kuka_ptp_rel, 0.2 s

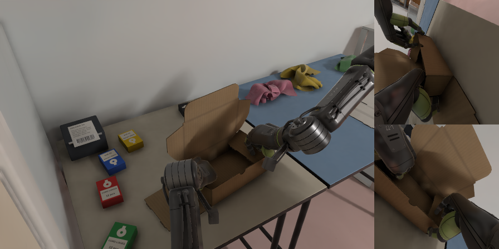R joints 101 8 -113 107 47 -83 98, 481 13 60, 20 -21 -96, 98 13 18, 23, tips 15 17 125, 17 65 123, 6 43 74, -10 40 65, -22 40 58. L joints 31 38 -26 101 63 -69 -64, 529 200 1, 48 9 -87, -14 99 2, 0, tips 10 -33 109, 20 -45 105, 6 -46 63, -10 -43 54, -22 -42 50. Torso joints 286. Base. Camera 71 494 616, 69 -42 -59, -54 -84 -3

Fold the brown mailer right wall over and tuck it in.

R: PTP_REL {A1 -0.02, A2 0.01, A3 -0.01, A4 -0.07, A5 0.00, A6 0.06, A7 -0.05}
R: GRIP(33.9)
R: SET_index({index_x -0.5, index_y 5.1, index_z 0.0})
L: PTP_REL {A1 0.05, A2 -0.04, A3 -0.03, A4 -0.06, A5 -0.01, A6 -0.02, A7 0.00}
